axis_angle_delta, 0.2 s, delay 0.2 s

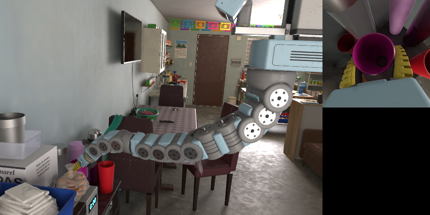R 912 -211 1020, 61 -31 -73, -46 -89 0, 76. Base. Camera 382 903 1629, 11 -97 -22, -99 -12 5

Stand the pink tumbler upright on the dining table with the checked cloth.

position: -2.1 0.5 8.0; rotation: -0.19 0.02 0.98 0.5; gripper: 6.2
